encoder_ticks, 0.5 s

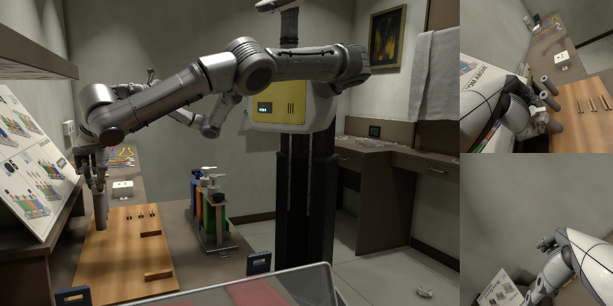R joints -28 45 55 114 -79 43 -123, 410 -561 375, 76 65 -3, 65 -76 -9, 104, tips 9 -10 133, 25 112 135, 7 113 135, -11 113 131. L joints 95 7 -123 35 -3 52 97, 696 -178 132, 0 0 -100, 9 100 0, 23, tips 15 -30 134, 26 -69 136, 7 -69 136, -11 -45 63. Torso joints 723. Base. Camera 1033 572 361, -74 -65 -20, -66 75 -1
1730,2560,2674,3340,1146,2539,653,104,9,-10,133,25,112,135,7,113,135,-11,113,131,3127,2128,644,2447,2019,2644,3154,23,15,-30,134,26,-69,136,7,-69,136,-11,-45,63,723,0,0,2048

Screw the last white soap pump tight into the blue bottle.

1730,2560,2675,3340,1146,2539,653,104,9,-10,133,25,112,135,7,113,135,-11,113,131,3204,2170,664,2496,2010,2674,3200,8,16,-43,131,25,-63,134,7,-62,133,-11,-46,60,723,0,0,2048
